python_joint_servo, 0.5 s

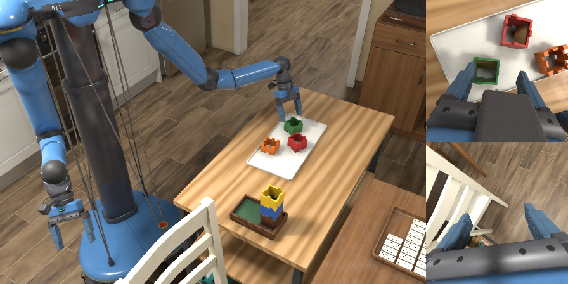R joints 10 -11 124 0 -75 -157, 485 -286 149, 61 -11 -79, -46 -86 -24, 94. L joints 73 29 68 23 -91 -75, 324 714 98, 40 -2 -92, -6 -100 0, 77. Torso joints 696. Base. Camera 1397 -328 1201, -65 39 -65, 54 84 -4
right.servo_j([0.171, -0.195, 2.161, -0.004, -1.305, -2.742])
right.gripper.move(0.094)
left.servo_j([1.272, 0.502, 1.194, 0.398, -1.589, -1.301])
left.gripper.move(0.077)
torso.move(0.696)
base.move(0.000, 0.000, 0.000)

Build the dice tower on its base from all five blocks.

left.servo_j([1.322, 0.517, 1.163, 0.367, -1.577, -1.293])
